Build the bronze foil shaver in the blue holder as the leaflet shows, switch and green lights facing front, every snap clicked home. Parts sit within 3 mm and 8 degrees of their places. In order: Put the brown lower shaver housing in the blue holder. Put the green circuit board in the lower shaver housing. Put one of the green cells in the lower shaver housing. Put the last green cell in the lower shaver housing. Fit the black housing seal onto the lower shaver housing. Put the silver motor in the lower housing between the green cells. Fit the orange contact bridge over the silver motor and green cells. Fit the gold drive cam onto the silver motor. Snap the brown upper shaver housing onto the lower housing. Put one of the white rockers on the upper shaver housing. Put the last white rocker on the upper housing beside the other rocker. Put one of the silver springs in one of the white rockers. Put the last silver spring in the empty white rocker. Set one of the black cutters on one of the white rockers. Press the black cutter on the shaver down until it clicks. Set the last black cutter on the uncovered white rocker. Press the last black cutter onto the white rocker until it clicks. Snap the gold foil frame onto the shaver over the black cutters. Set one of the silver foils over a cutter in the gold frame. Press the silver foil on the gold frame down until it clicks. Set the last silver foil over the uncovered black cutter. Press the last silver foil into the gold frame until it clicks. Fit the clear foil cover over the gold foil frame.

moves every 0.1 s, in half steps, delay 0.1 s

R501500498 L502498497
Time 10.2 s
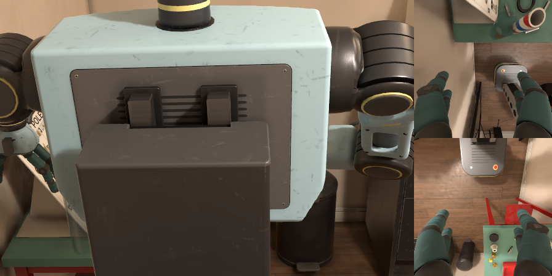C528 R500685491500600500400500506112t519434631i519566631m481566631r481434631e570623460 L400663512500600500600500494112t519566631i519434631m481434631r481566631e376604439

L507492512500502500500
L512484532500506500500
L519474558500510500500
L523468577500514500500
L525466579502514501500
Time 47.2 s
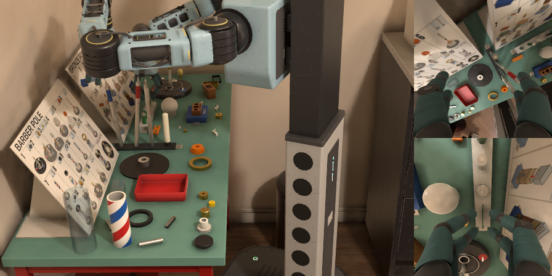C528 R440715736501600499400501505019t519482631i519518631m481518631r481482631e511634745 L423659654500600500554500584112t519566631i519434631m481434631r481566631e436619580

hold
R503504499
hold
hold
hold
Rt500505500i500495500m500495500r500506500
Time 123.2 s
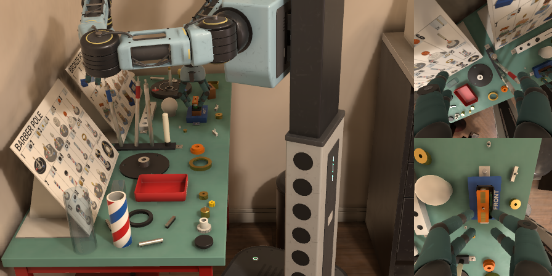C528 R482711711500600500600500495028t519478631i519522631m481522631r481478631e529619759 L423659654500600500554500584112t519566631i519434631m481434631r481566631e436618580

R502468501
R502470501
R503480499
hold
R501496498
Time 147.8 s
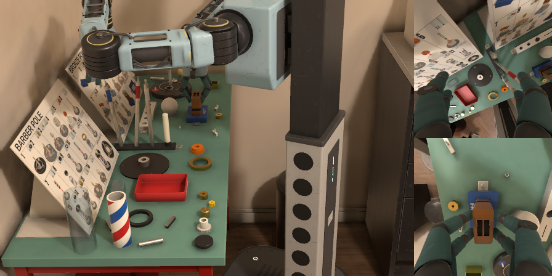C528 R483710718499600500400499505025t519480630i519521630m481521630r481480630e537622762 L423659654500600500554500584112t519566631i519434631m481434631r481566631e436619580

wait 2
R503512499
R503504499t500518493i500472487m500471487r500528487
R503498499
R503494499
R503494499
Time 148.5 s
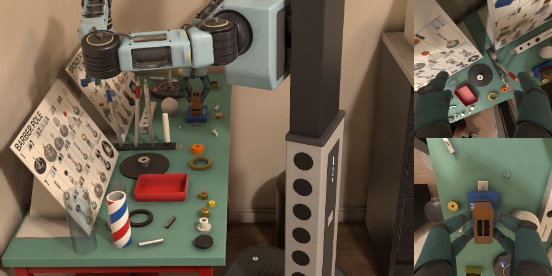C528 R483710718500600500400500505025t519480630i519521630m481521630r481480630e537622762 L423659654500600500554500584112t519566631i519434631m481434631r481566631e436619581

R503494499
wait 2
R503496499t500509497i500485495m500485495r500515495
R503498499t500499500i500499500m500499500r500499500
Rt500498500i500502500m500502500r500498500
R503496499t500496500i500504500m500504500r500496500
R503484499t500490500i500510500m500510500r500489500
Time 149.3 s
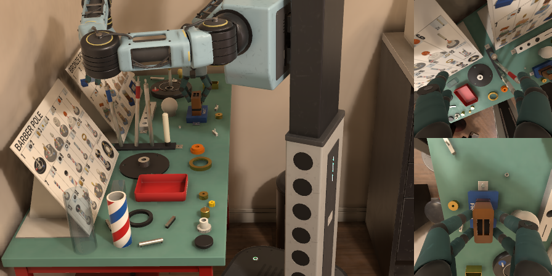C528 R483709718500600500400500505031t519477630i519524631m481524631r481477631e537622762 L423659654500600500554500584112t519566631i519434631m481434631r481566631e436619580

R501470498t500487501i500514500m500513500r500487500e502482501
R501462498t500490501i500510500m500510500
R501464498i500505500
R503474499m500502500
hold
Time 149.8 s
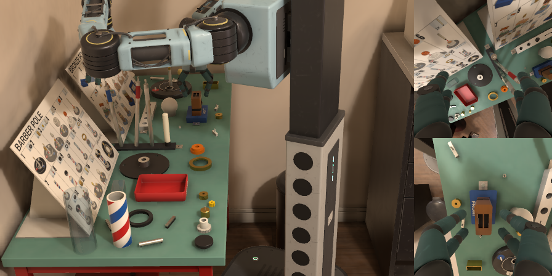C528 R483704718500600500400500505055t519465631i519536631m481536631r481465631e538619762 L423659654500600500554500584112t519566631i519434631m481434631r481566631e436619580

hold
hold
hold
R508498503500518500500t500512500i500488500m500488500r500512500
R517498507500540500500
R531496515500570500500t500512500i500488500m500488500r500512500
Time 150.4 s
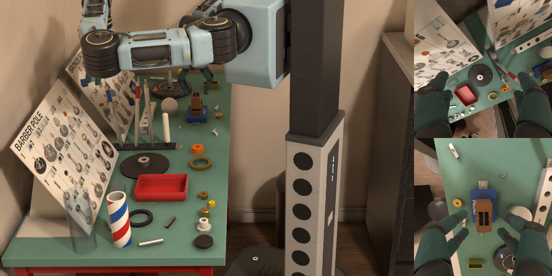C528 R484703718500600500401500512039t519473631i519529631m481529631r481471631e540619763 L423659654500600500554500584112t519566631i519434631m481434631r481566631e436619580

R542494520500592500500t500512500i500488500m500488500r500512500
R547494523500606500500t500505500i500490500m500489500r500511500e554500512
R551494524500614500500t500506500i500495500m500495500r500504500
R551502524500616500500t500501500m500498500r500502500
R553512525501618498500t500509497i500490496m500490496r500510496
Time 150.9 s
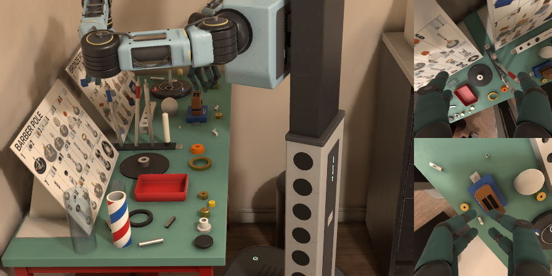C528 R493702723499600500431500573018t519483631i519517631m481517631r481482631e551620765 L423659654500600500554500584112t519566631i519434631m481434631r481566631e436619580

R553534525501618498500t500502500i500498500m500498500r500502500
R551554524501616498500t500507497i500490496m500489496r500510496
R546566521500606500500t500497501i500503502m500503502r500497502e534522499
R541564517500592500500e525518498
R533552515500572500500m500505502e520512499
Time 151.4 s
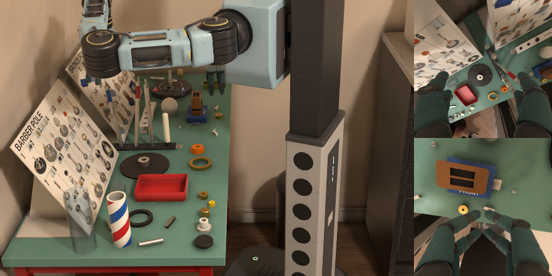C528 R501710727500600500494500600008t519488630i519512629m481511630r481488629e559623765 L423659655500600500554500584112t519566631i519434631m481434631r481566631e436619580

R524536511500552500500i500502501r500498501
R516522505502530501500
hold
R504504501500506500500
R501500498500502500500
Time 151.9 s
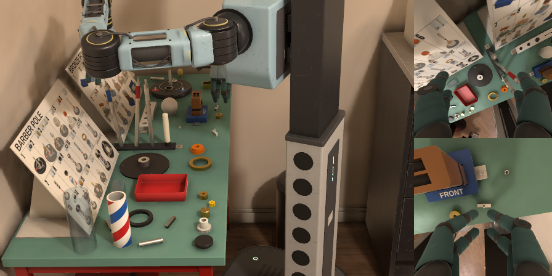C528 R505716729500600500523500597014t519485631i519515631m481515631r481485631e562625765 L423659655500600500554500584112t519566631i519434631m481434631r481566631e436619580

hold
R501498498
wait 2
R499512502
R498526503500502500500
R498536503
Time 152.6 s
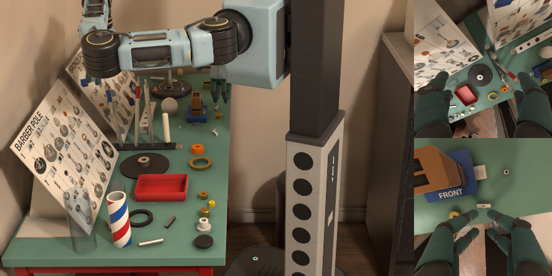C528 R505718730500600500524500597014t519485631i519515631m481515631r481485631e562626765 L423659654500600500554500584112t519566631i519434631m481434631r481566631e436619580

R499534502
R500524500
hold
hold
hold
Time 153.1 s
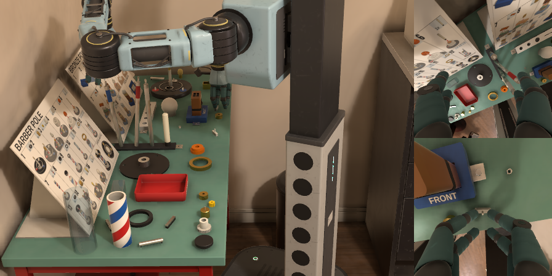C528 R505723730500600500525500597014t519485631i519515631m481515631r481485631e560627765 L423659654500600500554500584112t519566631i519434631m481434631r481566631e436619580

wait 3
Rt500504500i500495500m500495500r500505500
hold
Rt500504500i500495500m500495500r500505500
Rt500504500i500495500m500495500r500505500
Rt500504500i500495500m500495500r500505500
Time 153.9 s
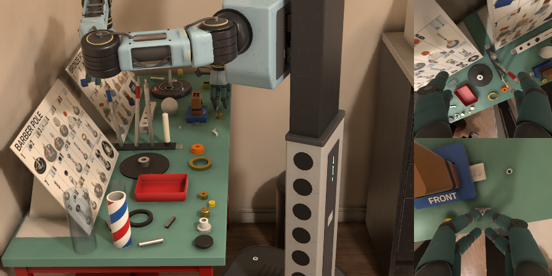C528 R505723730500600500525500597004t519489631i519509631m481509631r481491631e560627765 L423659654500600500554500584112t519566631i519434631m481434631r481566631e436619580

Rt500504500i500495500m500495500r500505500
Rt500501500i500498499m500498499r500502499
Rt500501499i500496498m500498498r500502498
hold
Rt500503499i500495498m500496499r500504499
R501494498t500504499
R501484498
R501472498
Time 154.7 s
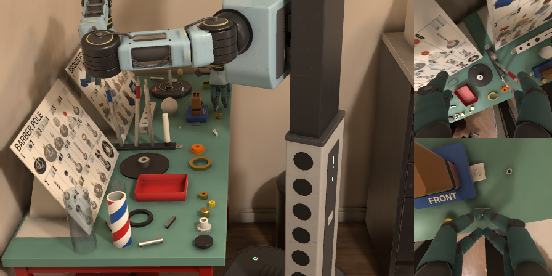C528 R504722730500600500525500597000t519491631i519507631m481507631r481493631e560627765 L423659655500600500554500584112t519566631i519434631m481434631r481566631e436619580

R501466498
R501470498
hold
R501490498
hold
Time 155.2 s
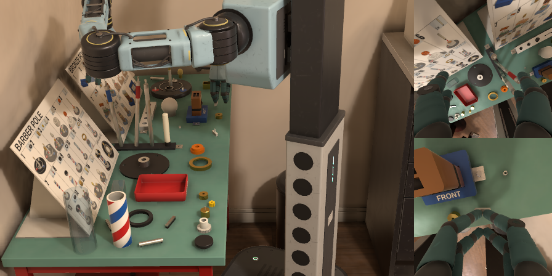C528 R504717730500600500525500597000t519491631i519508631m481507631r481493631e562626765 L423659654500600500554500584112t519566631i519434631m481434631r481566631e436619580

hold
hold
R494484494500498500500
R484466487500494500500
R471438479500490500500
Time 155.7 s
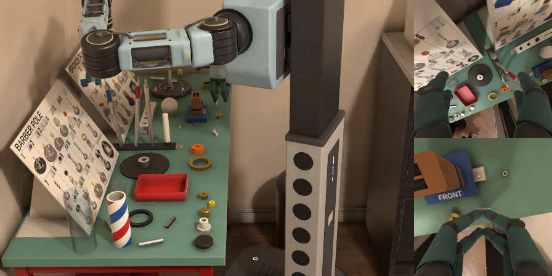C528 R504715730500600500524500597000t519491631i519508631m481507631r481493631e562625765 L423659655500600500554500584112t519566631i519434631m481434631r481566631e436619580

R459418471500488500500e465472503
R448410463500484500500e447470501
R439416458500482500500
R434438455500482500500
R436462456500482500500
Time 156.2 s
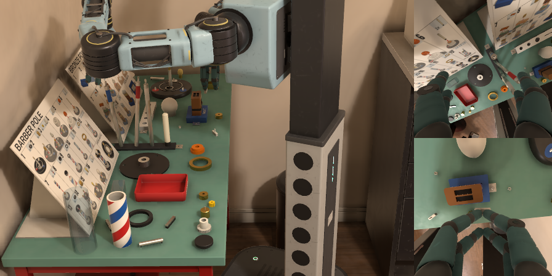C528 R493700723500600500514500599000t519491631i519508631m481507631r481493631e553620765 L423659654500600500554500584112t519566631i519434631m481434631r481566631e436619580

R449488464500486500500
R467504474500490500500
hold
R494506494
hold
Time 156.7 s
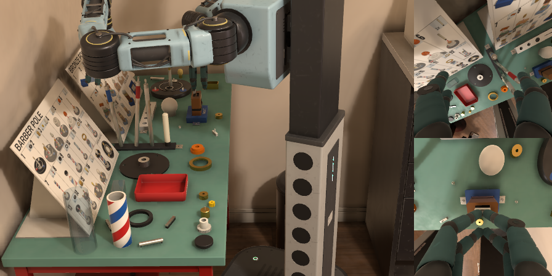C528 R486699718501600500507500600000t519491631i519508631m481507631r481493631e543620763 L423659654500600500554500584112t519566631i519434631m481434631r481566631e436619580

hold
hold
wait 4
R503506499
R503512499500498500500
R503514499
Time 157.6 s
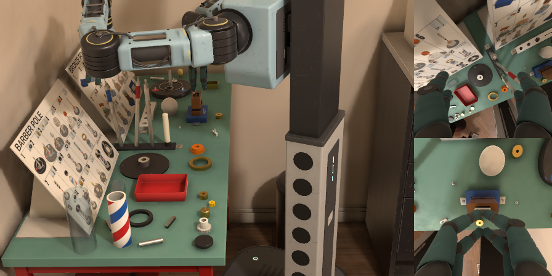C528 R486700718500600500507500600000t519491631i519508631m481507631r481493631e543621763 L423659654500600500554500584112t519566631i519434631m481434631r481566631e436619580

R501512498
R501510498
R501510498
hold
hold
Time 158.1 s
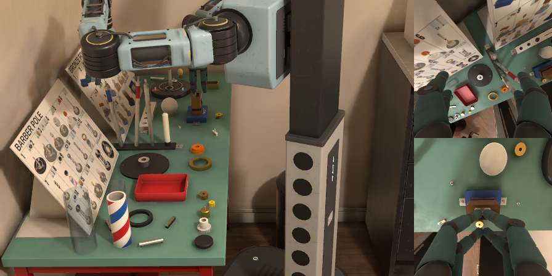C528 R486703718500600500506500600000t519491631i519508631m481507631r481493631e542622763 L423659654500600500554500584112t519566631i519434631m481434631r481566631e436619580

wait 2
Rt500501499i500498499m500498499r500502499
Rt500499500i500499500m500501500r500501500
Rt500498500i500502500m500502500r500498500
Rt500496500i500504500m500504500r500495500
Rt500493500i500508500m500508500r500492500
Rt500496500i500506500m500507500
hold
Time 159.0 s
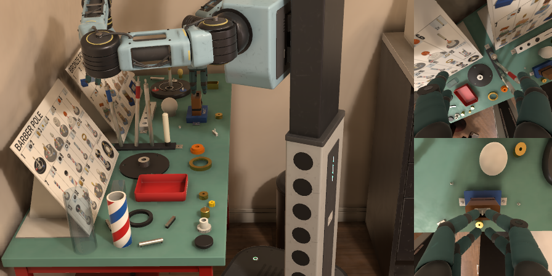C528 R486703718500600500506500600013t519485631i519514631m481513632r481487631e542622763 L423659654500600500554500584112t519566631i519434631m481434631r481566631e436619580

hold
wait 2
R503494499
R503484499
R503476499
R501474498
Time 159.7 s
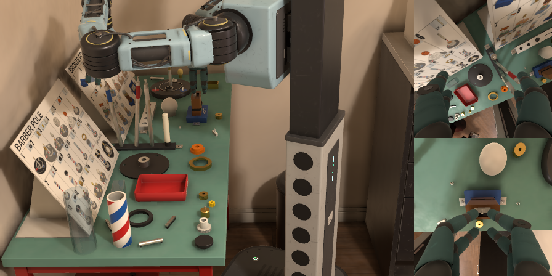C528 R486701718500600500506500600014t519485631i519515631m481516631r481485631e543621763 L423659654500600500554500584112t519566631i519434631m481434631r481566631e436619580

R502478497
hold
hold
hold
hold
